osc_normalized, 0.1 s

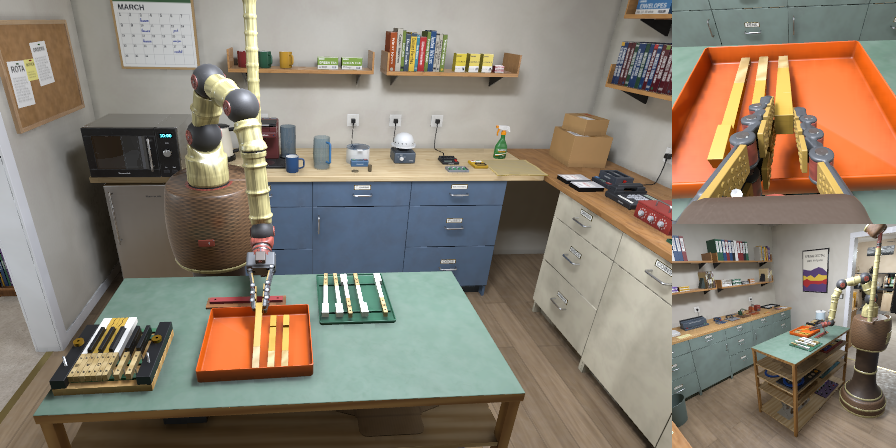R 615 228 75, 90 0 -43, 0 -100 1, 18. Base. Camera 1715 334 853, -90 10 -42, 10 100 2

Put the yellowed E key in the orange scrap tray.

[-0.001, -0.003, -0.047, 0.003, 0.174, -0.003, 0.84, 0.000, 0.000, 0.000]
